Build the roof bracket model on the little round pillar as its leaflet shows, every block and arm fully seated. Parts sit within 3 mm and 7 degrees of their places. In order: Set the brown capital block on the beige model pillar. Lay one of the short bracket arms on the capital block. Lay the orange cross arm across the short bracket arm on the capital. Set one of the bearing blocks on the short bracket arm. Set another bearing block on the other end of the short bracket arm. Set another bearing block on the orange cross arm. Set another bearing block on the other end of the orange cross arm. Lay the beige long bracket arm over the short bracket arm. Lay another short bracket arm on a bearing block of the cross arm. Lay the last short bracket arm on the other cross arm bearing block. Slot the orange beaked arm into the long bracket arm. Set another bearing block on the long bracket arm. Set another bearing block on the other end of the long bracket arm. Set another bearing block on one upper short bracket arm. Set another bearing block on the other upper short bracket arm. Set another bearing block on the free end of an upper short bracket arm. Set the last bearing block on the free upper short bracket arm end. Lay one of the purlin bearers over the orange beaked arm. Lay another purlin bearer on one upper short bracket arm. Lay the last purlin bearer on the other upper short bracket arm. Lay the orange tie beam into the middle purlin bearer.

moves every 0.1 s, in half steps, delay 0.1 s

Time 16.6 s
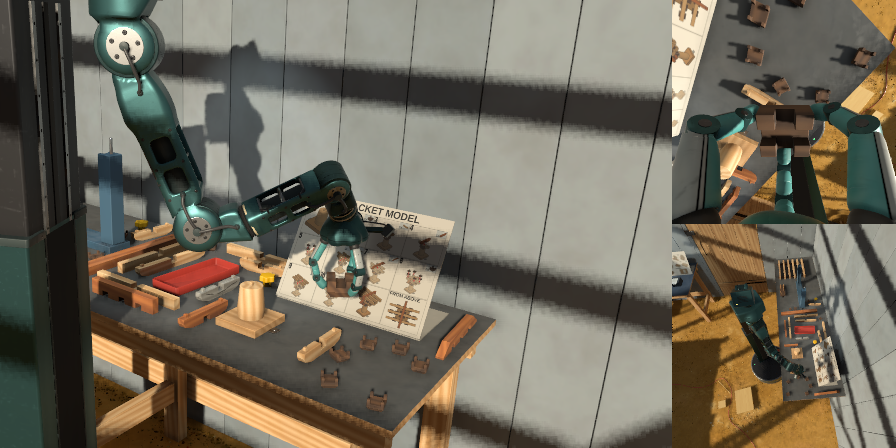C517 R508633566501600500457500410062t500461653i536521652m468519652e440599541

R417478566501458502500i492492498
R416482564500458503500i492492498m505498499
R417484563500460503500i492492498m505498499
R417488563501460502500i492492498m505498499
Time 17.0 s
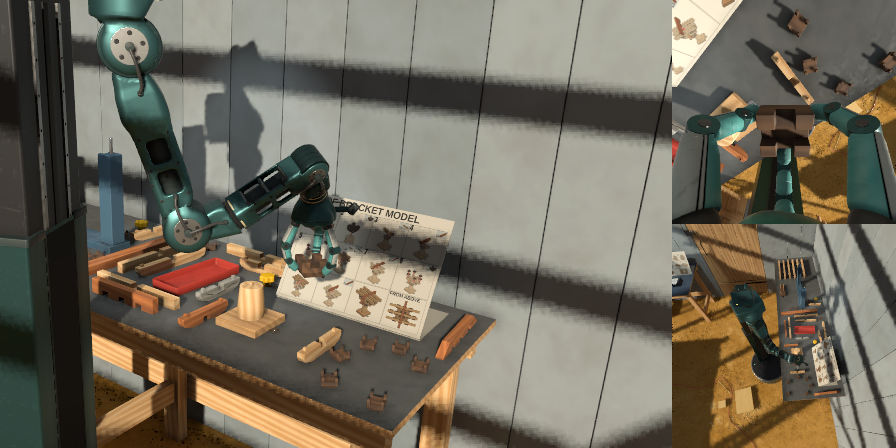C517 R492628579501600500485500401062t500461653i536521652m468519652e433601544

R416492564501460502500i492492498m505498499
R416496564501458502500i492492498m505498499
R417502563501458502500i492492498m505498499
R417512563501458502500i492492498m504498499
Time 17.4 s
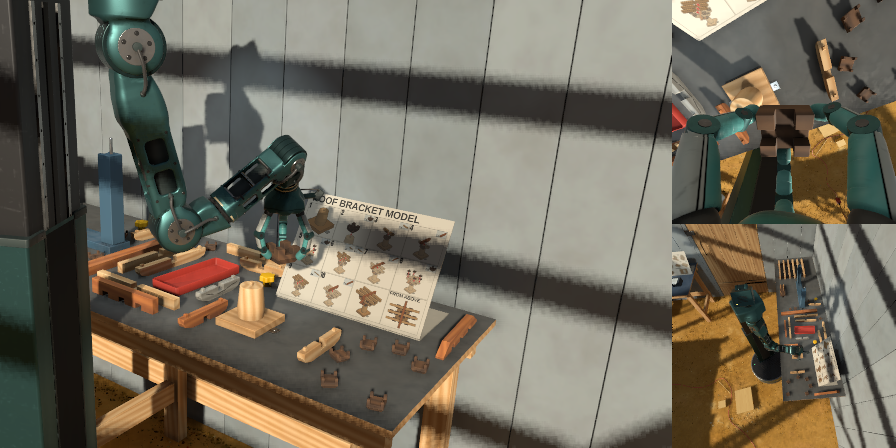C517 R475627592501600500513500401062t500461653i536521652m468519652e428602546

R425530557501460502500i492492498
R437554550501460502500i492491498
R455570533501466502500i492491498
R476576519500476500500i492491498
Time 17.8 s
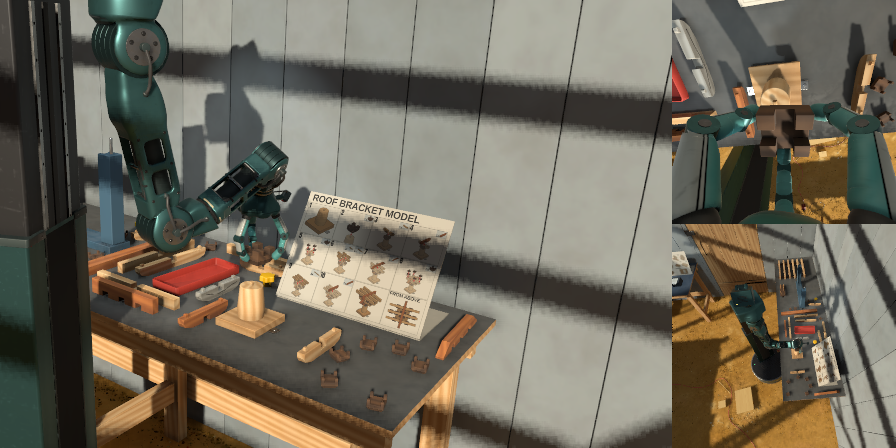C517 R461635603500600500541500409062t500461653i536521652m468519652e422603547

R494560505500488500500i492491498
R500532500i492491498m504498499
Ri492491498
Ri492491498m505498499
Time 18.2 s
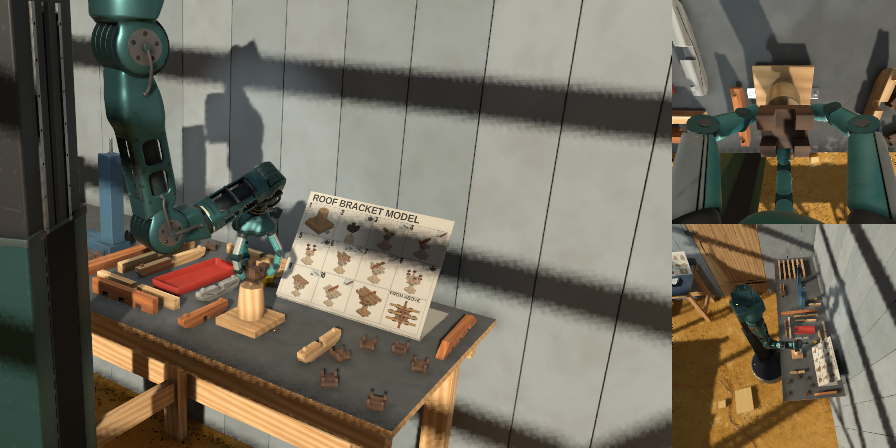C517 R459645604500600500548500412062t500461653i536521652m468519652e420603546

Ri492491498m505498499
R500500500i492491498m505499499
R500506503501500502500i492491498m505499499
R501508504i492491498m505499499
R501506504i492491498m505499499
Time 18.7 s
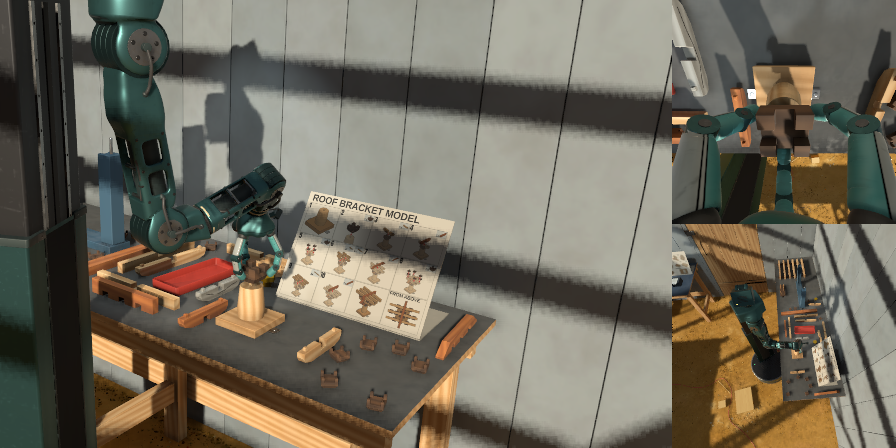C517 R459646604500600500548500412062t500461653i536521652m468519652e420603546

R500504503i492491498m505499499
R500504500i492491498m505499499
R499506498i492491498m505499499
R500506500i492491498m505499499
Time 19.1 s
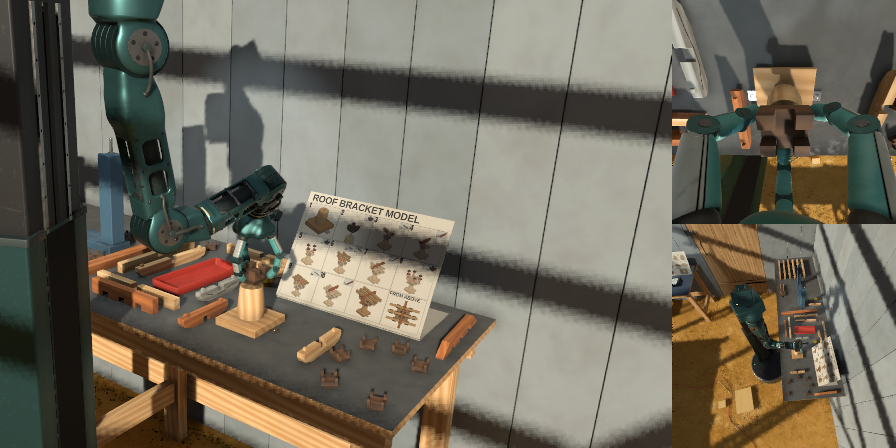C517 R459647605500600501548501412062t500461653i536521652m468519652e420603546

R500506500i492491498m505499499
R500506500i492491498m505499499
Ri492491498m505499499
R500504500i492491498m505499499
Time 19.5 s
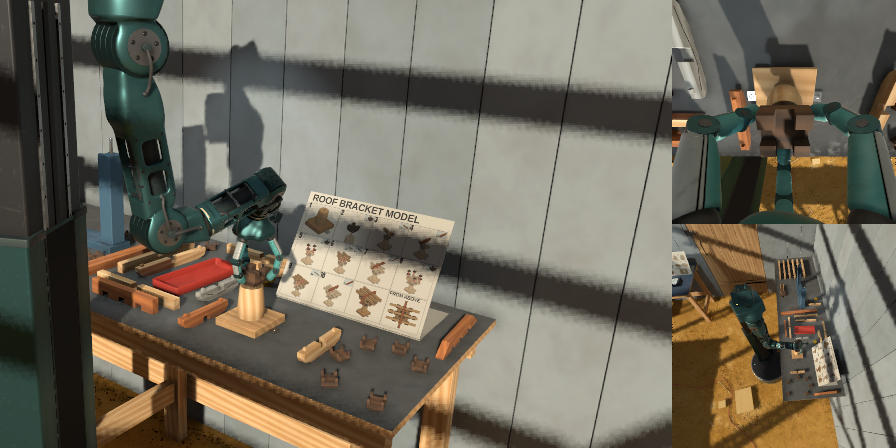C517 R459648605500600500548501412062t500461653i536521652m468519652e420603546

Ri492491498m505499499
R500502500i492491498m505499499
Ri492491498m505499499
Ri492491498m505499499
Ri492491498m505499499
Rt500504499i496496499m502499500
Rt500499500i499500500m501500500
Ri501500500m499500500
Rt500499500i501501500m498501500
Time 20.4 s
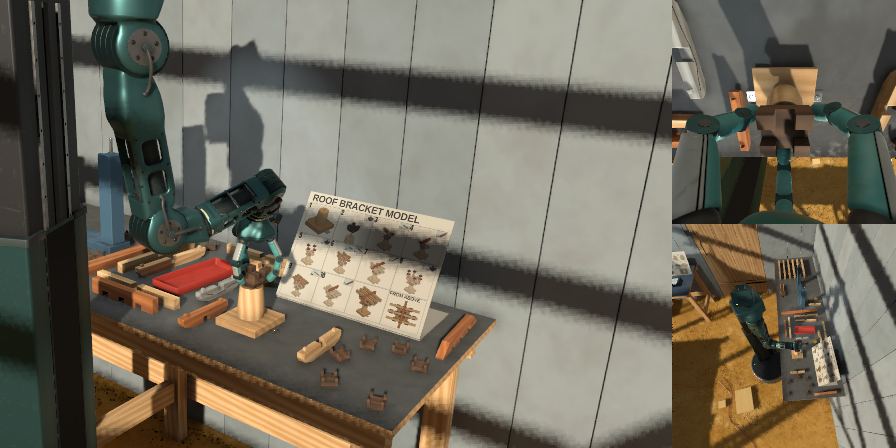C517 R459648605500600500548501412063t500460653i536521652m467519652e419603545

Rt500498500i502501500m498501500
Rt500497500i502501500m497502500
Rt500491500i507504500m492505500
Rm491505500
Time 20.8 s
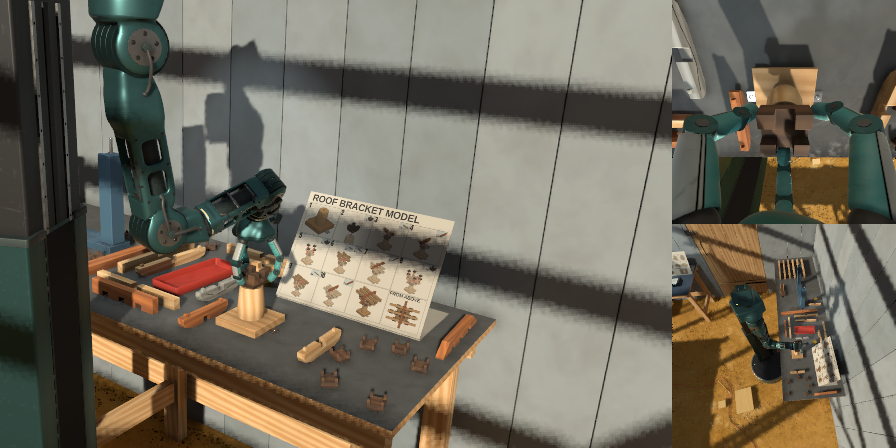C517 R459648605500600501548501412068t500457653i538522652m465520652e420603545

Ri504502500
hold
R500488500
R500468500
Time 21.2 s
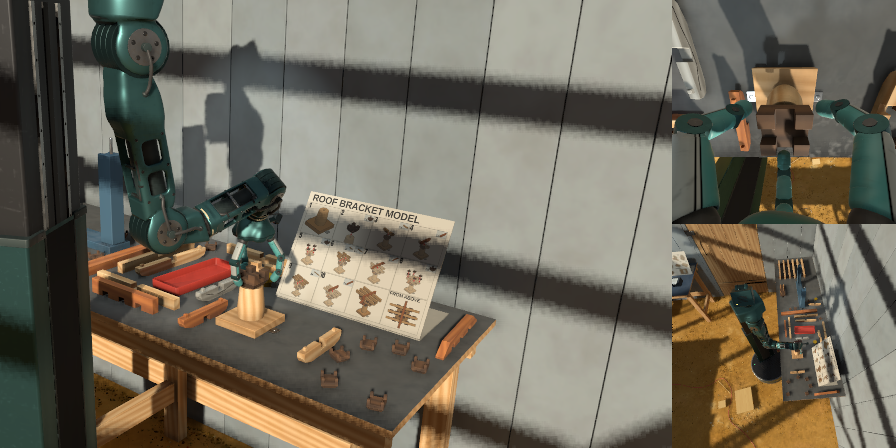C517 R459648605500600501548501412084t500450653i544525652m457525652e420603545

R500450500
R500446500
R500458500
R500478500
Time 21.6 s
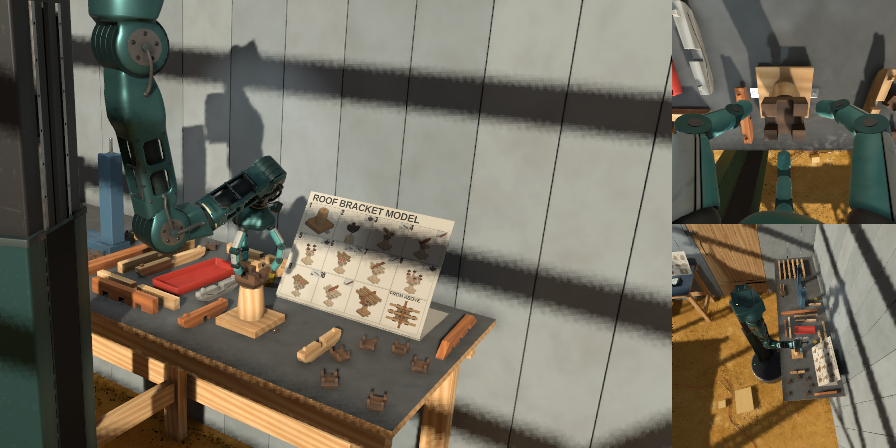C517 R459640605500600501548501412084t500450653i544525652m457525652e421603547

hold
hold
hold
R516498482500516500500t500506500i495497500m505497500
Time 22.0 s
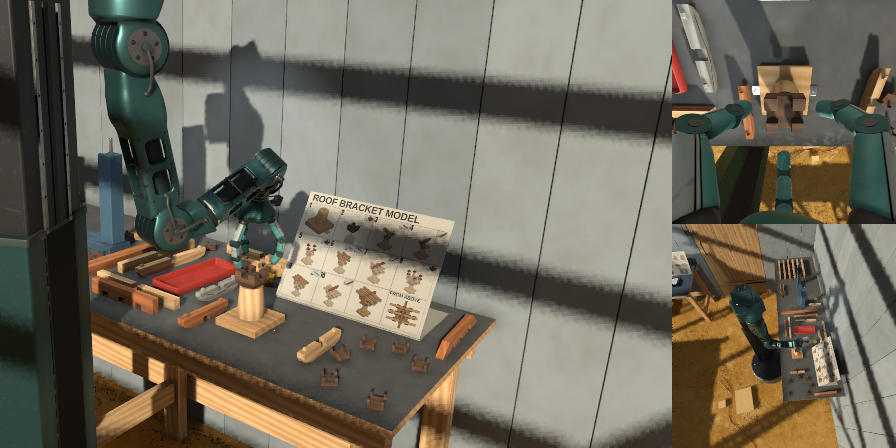C517 R459637605500600501548501412084t500450653i544525652m457525652e422603547

R533496464500532500500t500511500i490494500m510494500
R541494452500538500500t500512500i490494500m510494500
R541494452500538500500t500512500i490494500m510494500
R541494452500538500500t500504499i496498499m504498499
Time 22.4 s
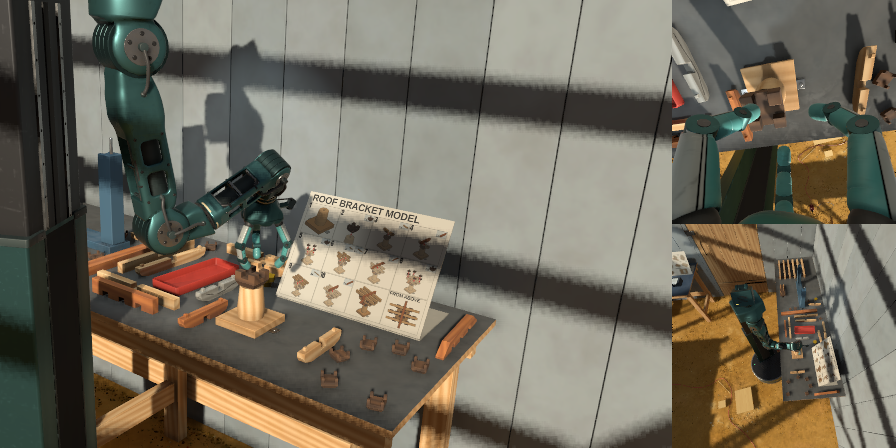C517 R465636598500600501529501404063t500461653i535520653m466520652e421603545

R541494455499540498500t500507498i492495498m508495498
R541494455499540498500t500502500i497498500m502499500
R541494455499538498500t500503500i497498500m503499500
R540494453500538500500t500499501i501500501m499500501
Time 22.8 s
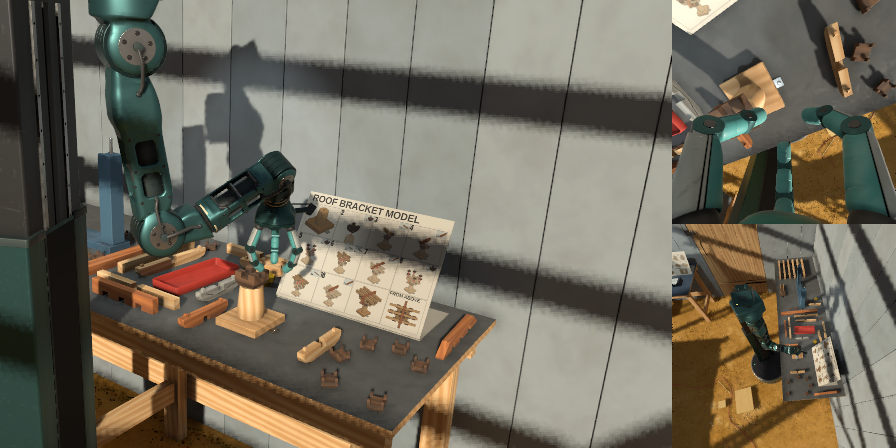C517 R473635588500600501501501400049t500467652i528516652m472516651e420604542

R540496453500538500500
R541498452499538498500
R541498455497538500500
R541502455497540500500
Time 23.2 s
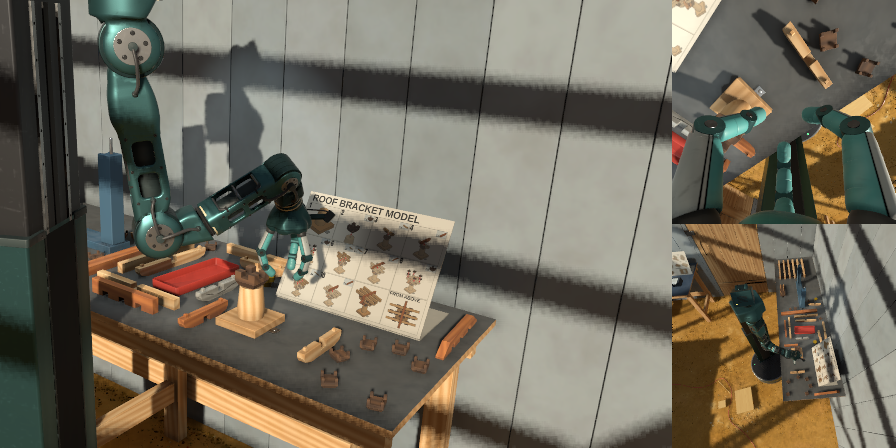C517 R482634579500600501475501403050t500467652i529516652m471517652e420604541

R541508455500540500500
R539516456499538498500
R538524457499538498500
R533532461499538498500
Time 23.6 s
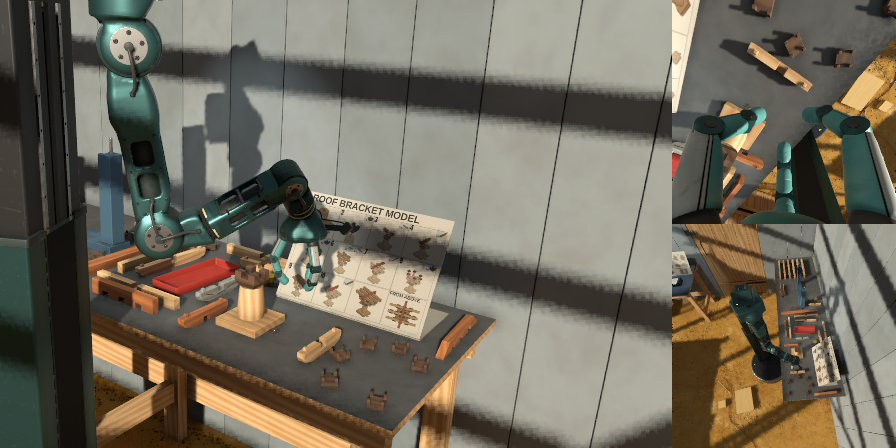C517 R490636570500600500449500414050t500467652i529517652m471517652e421604540

R528540465500538500500
R523546471500538500500
R519552479499538498500
R513556484499538498500
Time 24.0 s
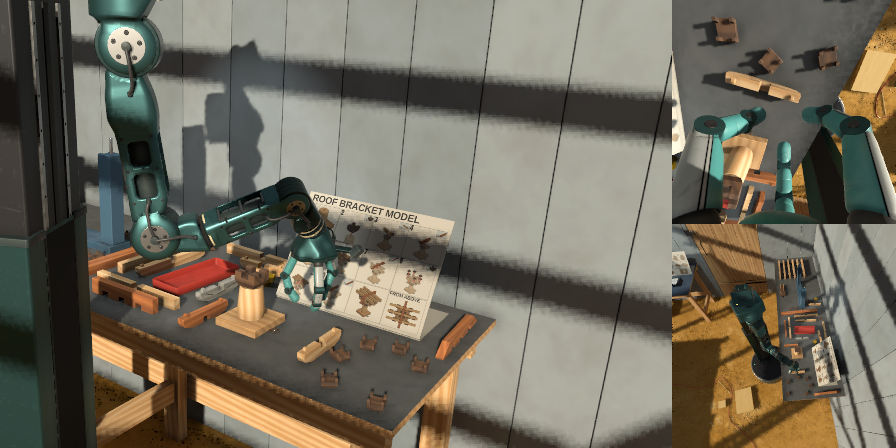C517 R495645563499600501428500431050t500467652i529517652m471517652e420604539

R508560491499538498500
R503560495499530498500
R502556499499520498500
R500536500
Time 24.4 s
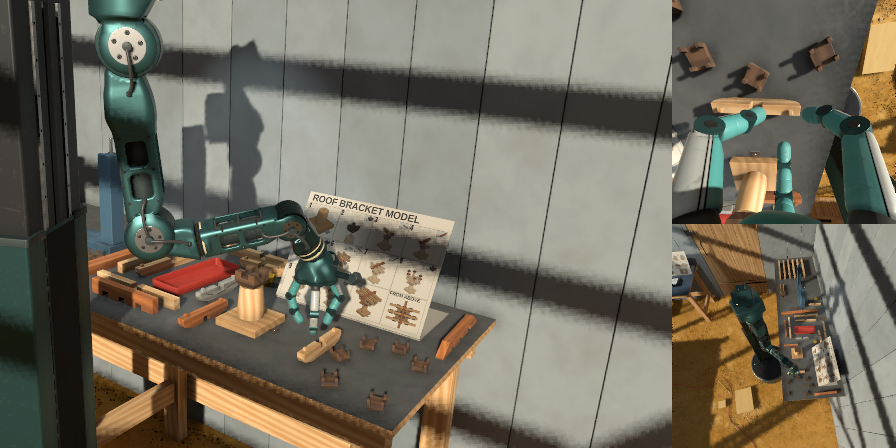C517 R497657561500600500414500450050t500467652i529517652m471517652e418604539

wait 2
R500500500500500500500
hold
R500502500
R500516500
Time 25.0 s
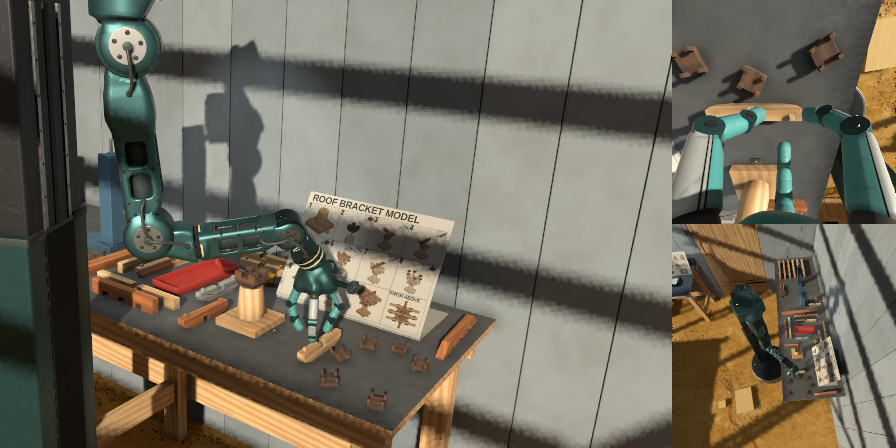C517 R497660561500600500412500452050t500467652i529517652m471517652e417604539

R499534498500502500500
R499546498
R499546498
R500540500
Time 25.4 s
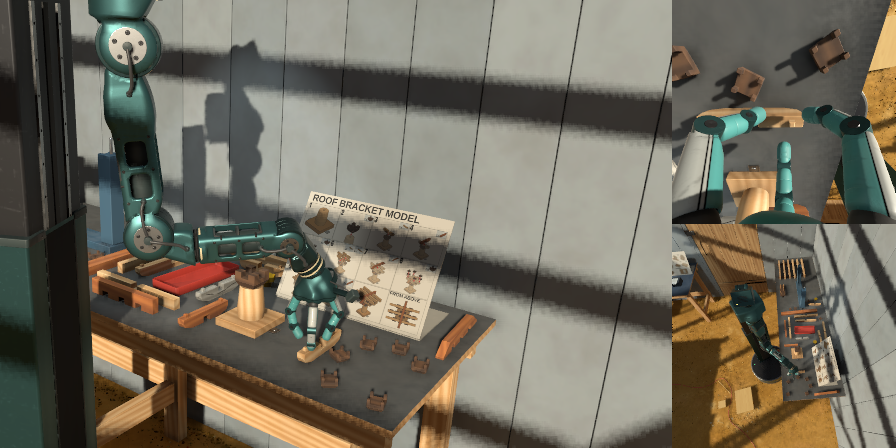C517 R497666561500600500412500453050t500467652i529517652m471517652e417604539

R500532500
R501518502
R500506500
R500500500
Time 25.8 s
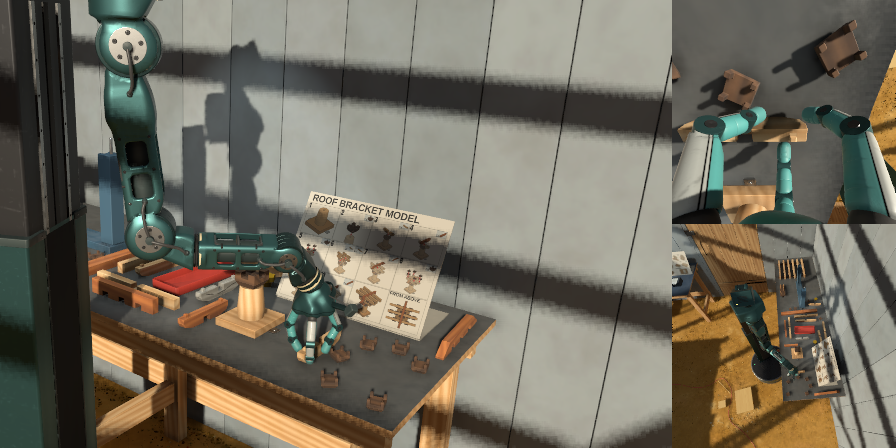C517 R497673561500600500412500453050t500467652i529517652m471517652e418604539

R500500500501500502500
R500500500
hold
Rt500503500i498499500m502499500
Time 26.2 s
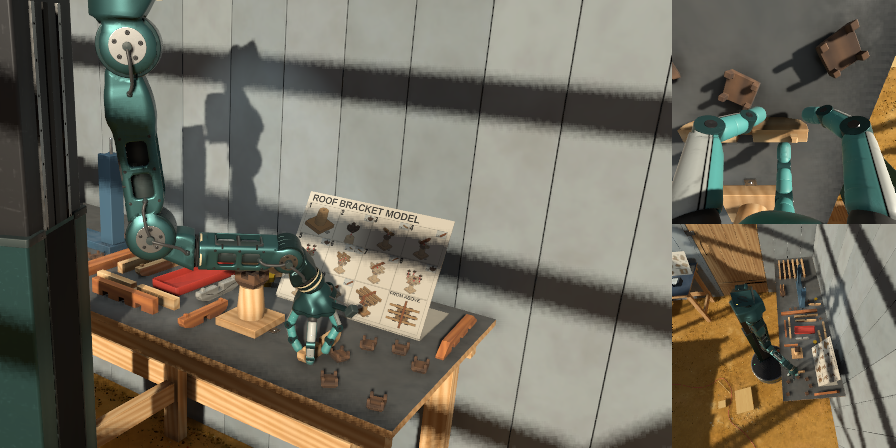C517 R497673561499600500412500453050t500467652i529517652m471517652e418604539

Rt500505500i496498500m504498500
Rt500505500
Rt500505500i496498500m504498500
Rt500505500i496498500m504498500
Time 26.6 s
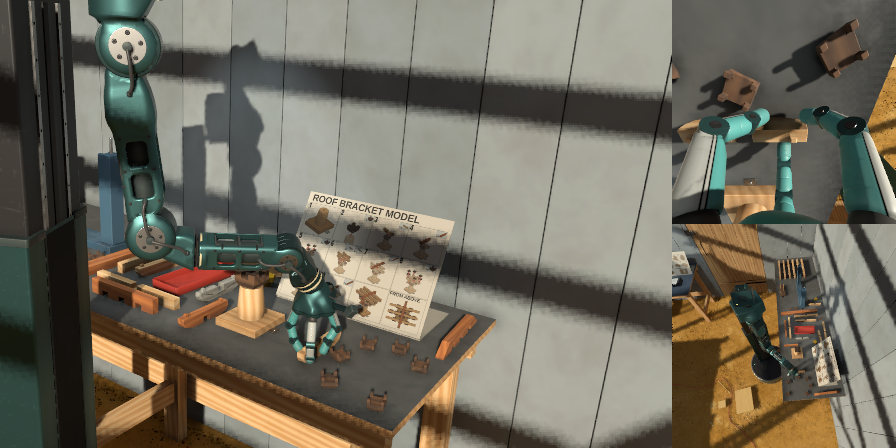C517 R497673561499600500412500453042t500472652i525515652m474515652e418604539

Rt500505500i496498500m504498500
Rt500505500i496498500m504498500
Rt500505500i496498500m504498500
Rt500505500i496498500m504498500
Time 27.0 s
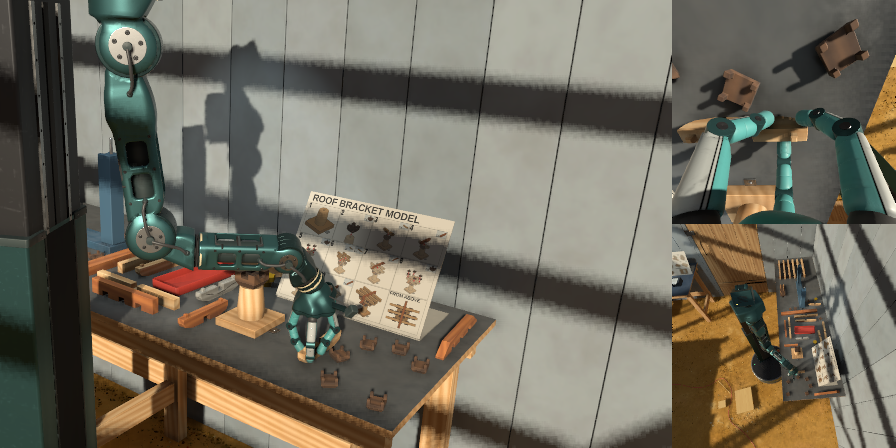C517 R497673561499600500412500453031t500478652i521512652m479512652e418604539

Rt500503500i496498500m499500500
Rt500499500i496497500
Ri495497500
Ri495497500
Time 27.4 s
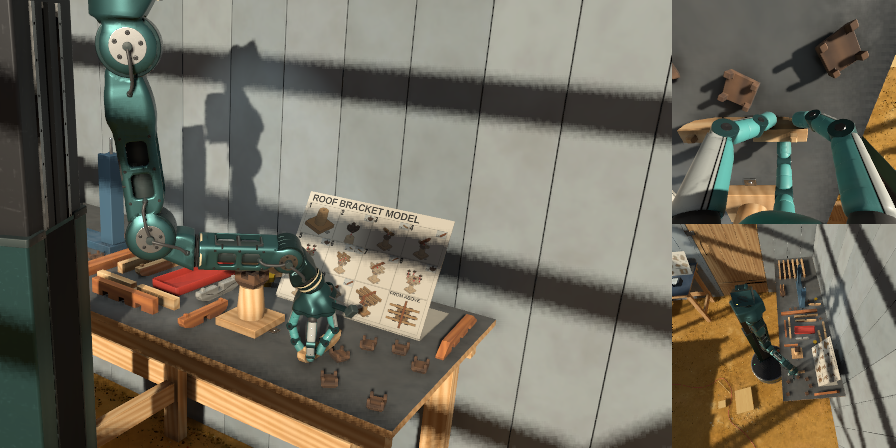C517 R497673561499600500412500453027t500480653i517510653m478513653e418604539

Ri495497500
Rt500501500i498499500
Rt500505498i494497497m506496498
Rt500509496i490494493m512493495
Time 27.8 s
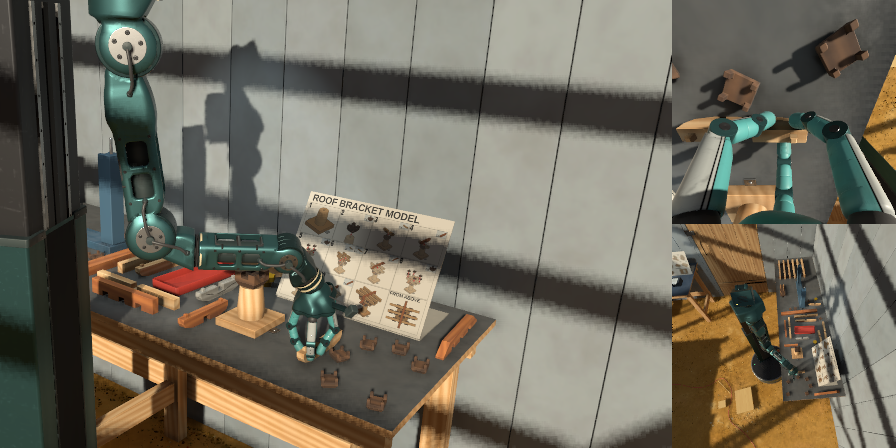C517 R497673561499600500412500453025t500479653i514508653m477513653e418604539

Rt500511495i486492491m515491493
Ri488493493
hold
Rt500503498i491495495
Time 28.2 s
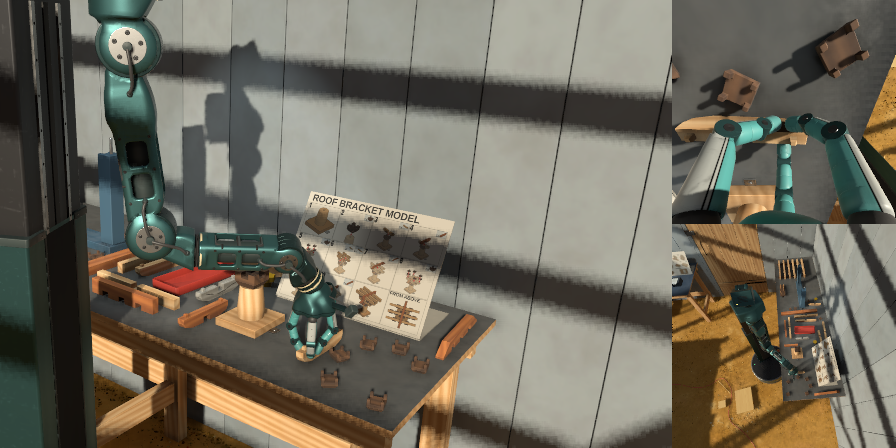C517 R497673561499600500412500453016t500487649i509505650m478513652e418604539

hold
R500496500
R500472500t500503499
R500448500
R500434500
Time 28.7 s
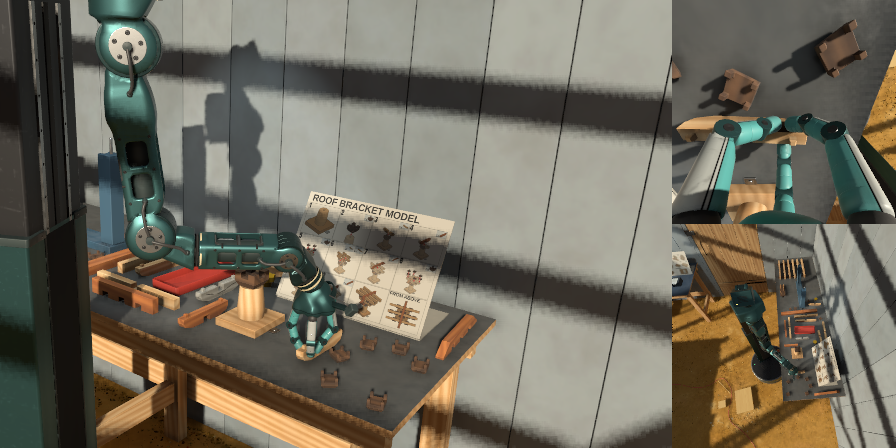C517 R497671561499600500412500453016t500488649i509505650m478513652e418604539

R498438501
R500460500500500500500
R500484500
hold
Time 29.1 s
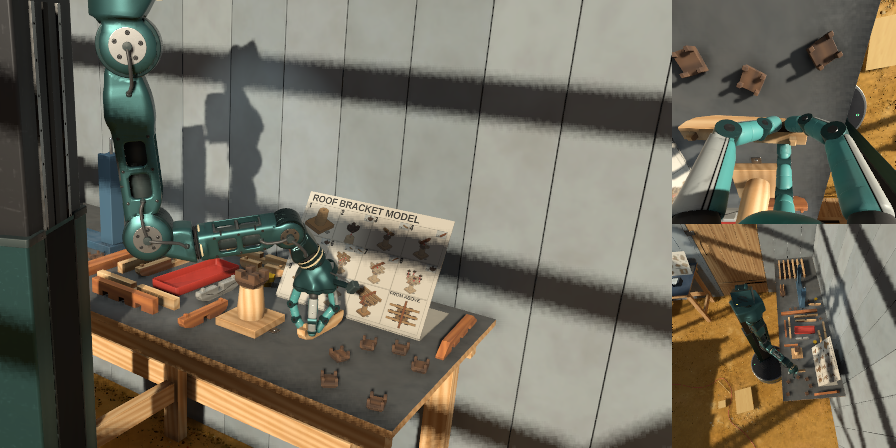C517 R497659561500600500412500453016t500488649i509505650m478513652e417604539

hold
R503482500501486502500
R504462499501470502500
R508450501503462500500
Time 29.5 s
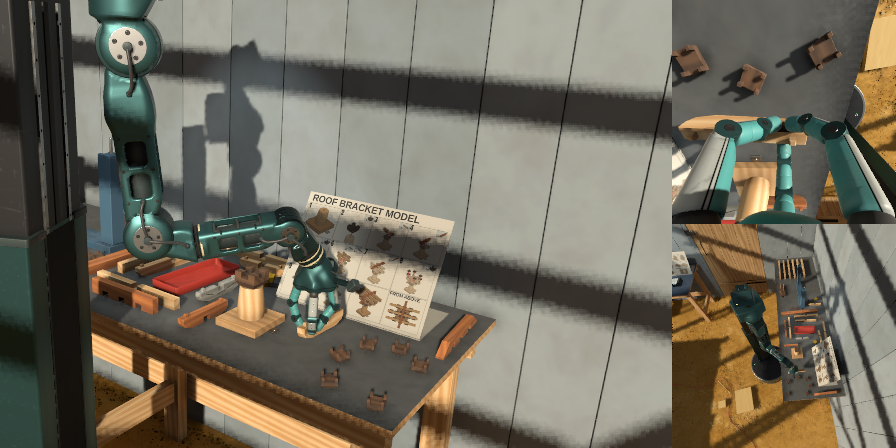C517 R497658561499600500413500450016t500488649i509505650m478513652e417604539

R513450500501462502500
R518454501502464503500
R524456501502464503500
R527460502502464503500
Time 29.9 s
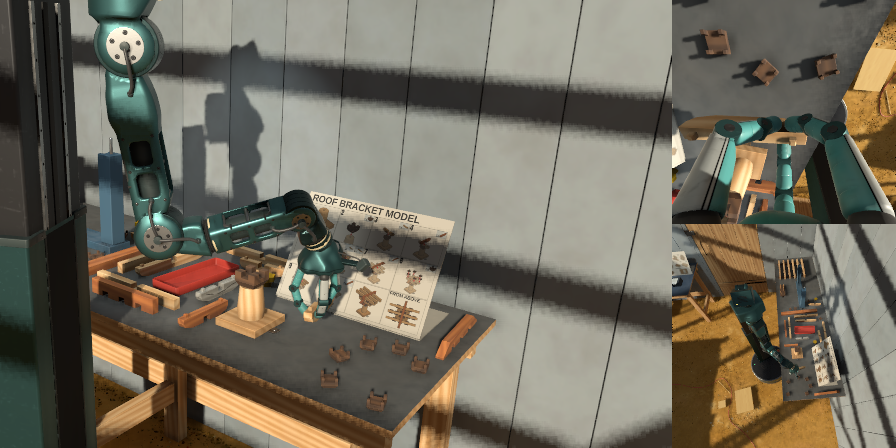C517 R499648561498600501429500429016t500488649i509505650m478513652e423603539

R530462502501464504500
R535466503501462504500
R541470503501462502500
R542474502501464502500
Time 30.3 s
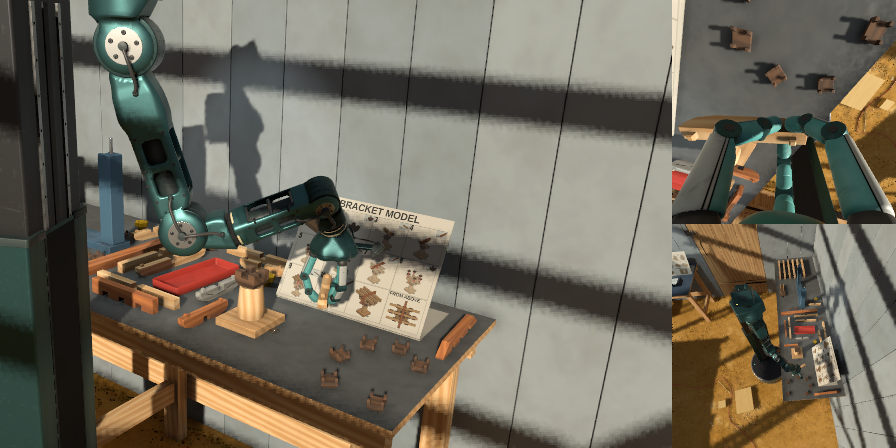C517 R505640562496600501450499413016t500488649i509505650m477513652e436600540

R544476504501464504500
R544480504501464504500
R547482504500464503500
R545482502500464503500
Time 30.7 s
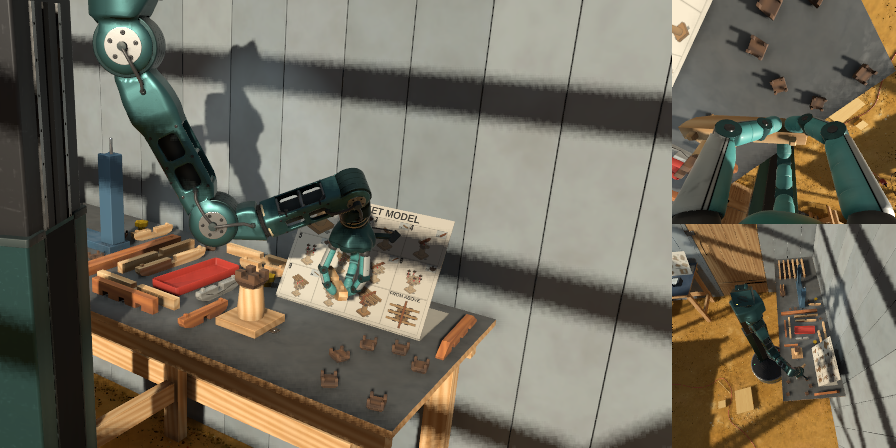C517 R514636562494600501475499403016t500488649i509505650m478513652e450595540

R547482504500462503500
R547484504501464502500
R547482504501464502500
R547482504500464503500
